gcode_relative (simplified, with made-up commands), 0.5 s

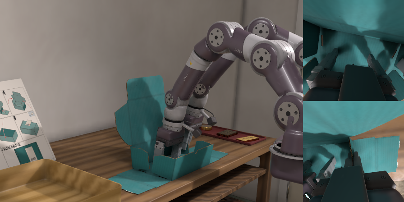R 514 -38 47, 21 0 -98, -2 -100 -1, 7. L 504 95 17, 12 0 -99, -4 -100 0, 94. Base. Camera -269 1376 503, 54 -82 -18, -83 -56 5

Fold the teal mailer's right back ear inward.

T1 G91 G1 X-5.5 Y0.2 Z-2.6 A-0.5 B-7.7 C-0.1 S0.0
T2 G91 G1 X-19.2 Y31.1 Z82.5 A0.0 B0.0 C0.0 S43.6
